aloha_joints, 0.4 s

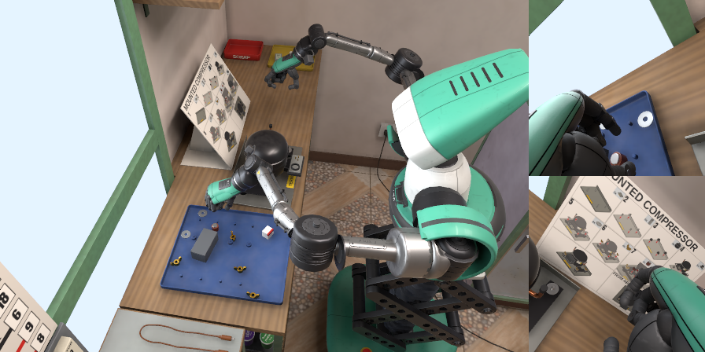R joints 113 90 -81 107 86 -76 17, 494 -433 1037, -1 1 -100, 100 0 -1, 25, tips 16 19 107, 17 74 108, 6 44 74, -10 40 66, -22 39 59. L joints 107 12 -106 79 54 -71 89, 642 -17 871, 11 3 -99, -98 -19 -11, 21, tips 15 -22 124, 15 -72 126, 7 -44 74, -10 -40 66, -21 -39 60. Torso joints 191. Base. Camera 393 747 1848, 9 -68 -73, -99 -14 0
[1.865, 0.202, -1.850, 1.374, 0.941, -1.246, 1.560, 0.22, 0.015, -0.022, 0.124, 0.015, -0.072, 0.126, 0.007, -0.044, 0.074, -0.010, -0.040, 0.066, -0.021, -0.039, 0.060, 1.979, 1.576, -1.408, 1.864, 1.500, -1.322, 0.302, 0.26, 0.016, 0.019, 0.107, 0.017, 0.074, 0.108, 0.006, 0.044, 0.074, -0.010, 0.040, 0.066, -0.022, 0.039, 0.059, 0.191, 0.000, 0.000, 0.000]

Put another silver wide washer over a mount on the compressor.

[1.828, 0.178, -1.854, 1.175, 0.983, -0.928, 1.214, 0.22, 0.015, -0.021, 0.124, 0.015, -0.072, 0.126, 0.006, -0.044, 0.074, -0.010, -0.040, 0.066, -0.021, -0.039, 0.060, 1.982, 1.575, -1.405, 1.862, 1.502, -1.326, 0.301, 0.26, 0.016, 0.019, 0.107, 0.017, 0.074, 0.108, 0.006, 0.044, 0.075, -0.010, 0.040, 0.066, -0.021, 0.039, 0.059, 0.189, 0.000, 0.000, 0.000]
